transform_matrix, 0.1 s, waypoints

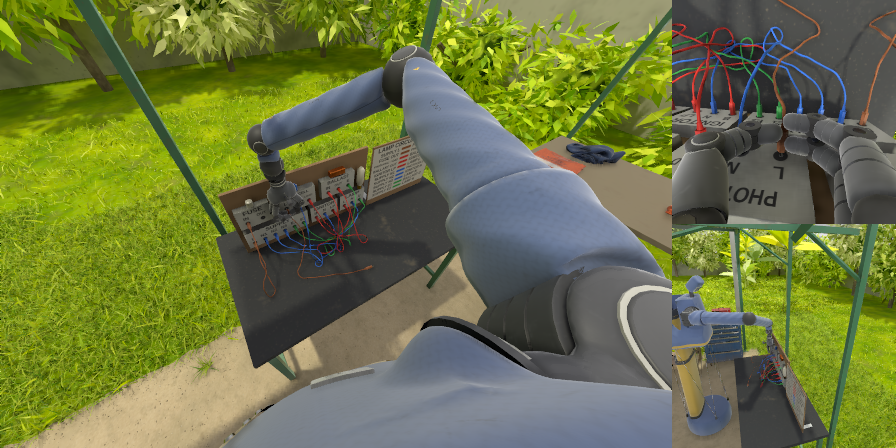R 815 -113 218, 4 -8 -100, -11 99 -8, 1, tips 0 -14 159, 15 8 160, -15 12 160. Base. Head -23 49. Camera 130 -36 919, 60 -26 -76, -40 -92 0
matrix: -0.993 -0.110 0.037 0.815 -0.113 0.990 -0.080 -0.113 -0.028 -0.084 -0.996 0.218; gripper: 0.001; thumb: 0.000 -0.014 0.159; index: 0.015 0.008 0.160; middle: -0.015 0.012 0.160
base: 0.000 0.000 0.000
head: -0.407 0.851

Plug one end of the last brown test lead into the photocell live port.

matrix: -0.992 -0.119 0.038 0.830 -0.122 0.990 -0.077 -0.112 -0.028 -0.081 -0.996 0.222; gripper: 0.000; thumb: 0.000 0.007 0.144; index: 0.015 -0.007 0.149; middle: -0.015 -0.007 0.149
base: 0.000 0.000 0.001
head: -0.396 0.851
